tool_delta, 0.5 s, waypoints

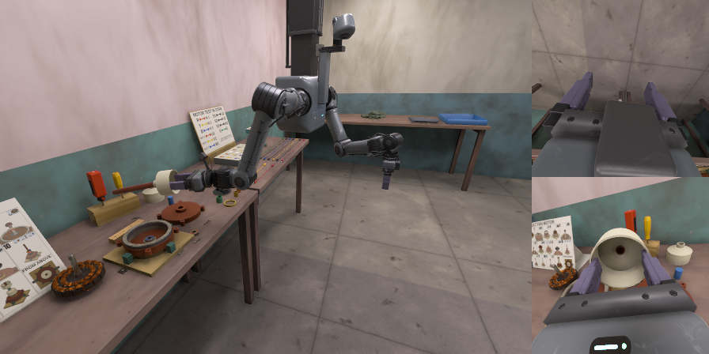R -366 369 873, -99 10 6, 6 0 100, 71. L 575 501 1106, 0 100 0, -44 0 -90, 94. Base. Camera 1374, -1 38 93, 100 3 0

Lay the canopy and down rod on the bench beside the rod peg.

R497575496484501502523 L501500500500501501500 B500500500
